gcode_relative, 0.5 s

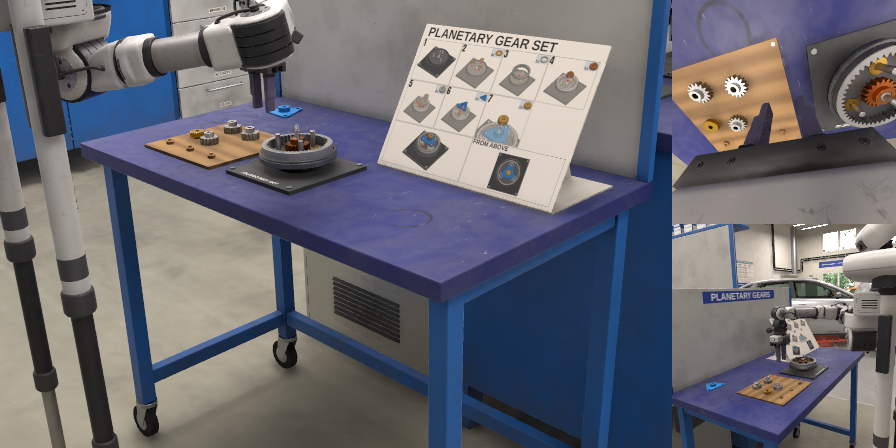R 631 20 107, 0 -1 -100, 7 -100 1, 35. Base. Camera -322 -1540 549, 54 75 -37, 80 -60 -4

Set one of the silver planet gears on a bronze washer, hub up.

G91 G1 X12.0 Y78.4 Z-27.9 A0.0 B-0.5 C0.5 S34.7
